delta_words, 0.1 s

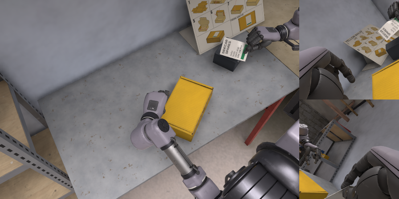R 336 856 711, -74 62 -26, -63 -78 -6, 0, tips 13 44 123, 21 52 124, 5 45 63, -12 43 56, -28 40 51. L -15 876 499, 15 82 55, -21 57 -79, 21, tips 15 -21 124, 22 -69 126, 5 -44 74, -11 -40 66, -27 -38 59. Base. Camera 1028, -7 86 50, 100 8 0

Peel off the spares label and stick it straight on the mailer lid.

R left 44 up 3 near 34 tipnear 7 cw 1 tipleft 2t504509497i499490495r500500500l500500500 L right 0 close 12t500490500i500506500m500500499r500500500l500500499 B500500500
